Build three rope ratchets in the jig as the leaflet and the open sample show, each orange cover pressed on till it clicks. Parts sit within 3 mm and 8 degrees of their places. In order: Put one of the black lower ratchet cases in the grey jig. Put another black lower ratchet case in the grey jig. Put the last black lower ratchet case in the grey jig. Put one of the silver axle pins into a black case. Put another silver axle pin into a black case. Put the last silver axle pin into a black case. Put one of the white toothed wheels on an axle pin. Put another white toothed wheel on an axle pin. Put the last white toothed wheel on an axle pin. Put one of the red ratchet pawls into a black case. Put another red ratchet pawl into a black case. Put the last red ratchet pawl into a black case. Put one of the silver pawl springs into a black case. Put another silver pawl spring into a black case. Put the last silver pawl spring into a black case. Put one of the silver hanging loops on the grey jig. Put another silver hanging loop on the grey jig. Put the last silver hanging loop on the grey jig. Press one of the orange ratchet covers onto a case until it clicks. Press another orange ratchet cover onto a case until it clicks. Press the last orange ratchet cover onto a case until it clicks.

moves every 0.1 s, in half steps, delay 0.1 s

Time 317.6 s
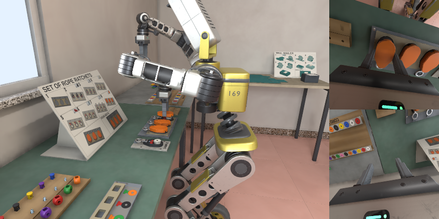C519 R469533584500600500478500402062e530508609 L501598523500600500481500402049e467528461

hold
hold
hold
hold
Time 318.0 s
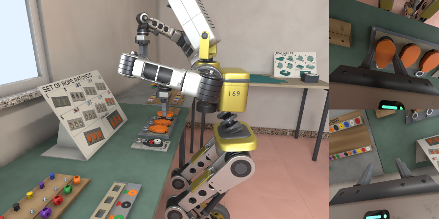C519 R469533584500600500478500402062e530508609 L501598523500600500481500402049e467528461

hold
hold
hold
hold
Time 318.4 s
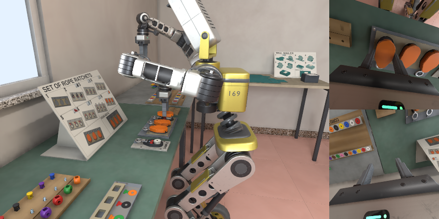C519 R469533584500600500478500402062e530508609 L501598523500600500481500402049e467528461

hold
L502504501500502500500
L503508502500504500500
L503510502
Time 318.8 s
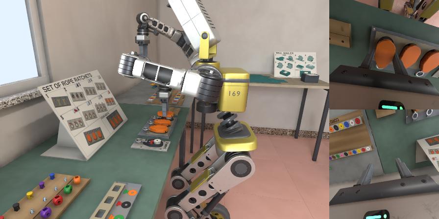C519 R469533584500600500478500402062e530508609 L501599523500600500480500402049e467528461

L502512501
L500514500
L500514500
L500512500
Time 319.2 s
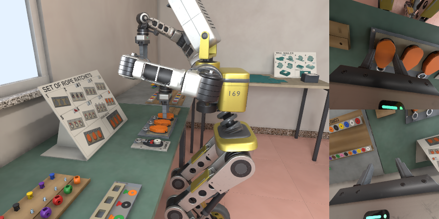C519 R469533584500600500478500402062e530508609 L501601523500600500479500402049e467529462

L500512500
hold
hold
hold
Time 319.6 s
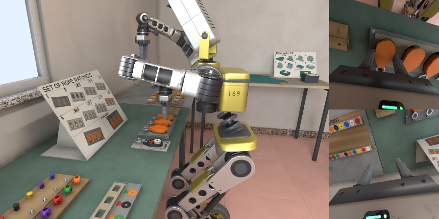C519 R469533584500600500478500402062e530508609 L501603523500600500479500402049e467530462

hold
hold
hold
hold
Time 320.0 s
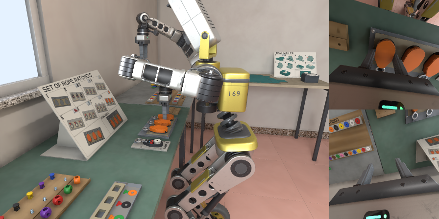C519 R469533584500600500478500402062e530508609 L501603523500600500479500402049e467530462

hold
hold
hold
hold
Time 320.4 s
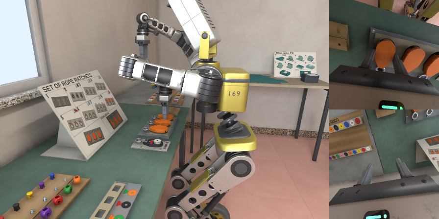C519 R469533584500600500478500402062e530508609 L501603523500600500479500402049e467530462

hold
hold
hold
hold
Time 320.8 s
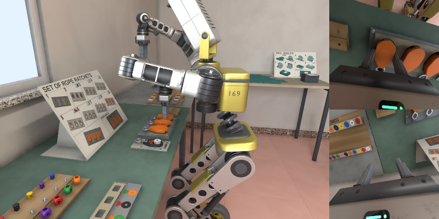C519 R469533584500600500478500402062e530508609 L501603523500600500479500402049e467530462

hold
hold
hold
hold
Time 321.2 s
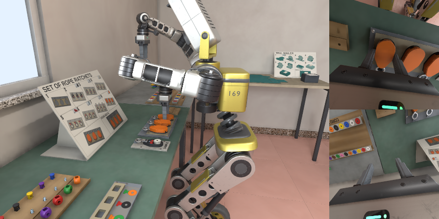C519 R469533584500600500478500402062e530508609 L501603523500600500479500402049e467530462

hold
hold
hold
hold
